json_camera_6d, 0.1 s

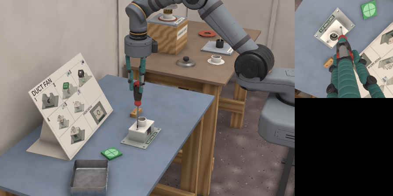R -36 -42 1690, -2 89 46, -46 40 -79, 31. Base. Camera 1792, 2 -89 -45
{"arm": {"position": [-0.036, -0.042, 1.690], "rotation": [0.889, 0.224, -0.400, -0.458, 0.401, -0.793], "gripper": 0.031}, "base": [0.000, 0.000, 0.000]}

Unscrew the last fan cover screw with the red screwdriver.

{"arm": {"position": [-0.037, -0.036, 1.693], "rotation": [0.889, 0.224, -0.400, -0.458, 0.401, -0.793], "gripper": 0.000}, "base": [0.000, 0.000, 0.000]}
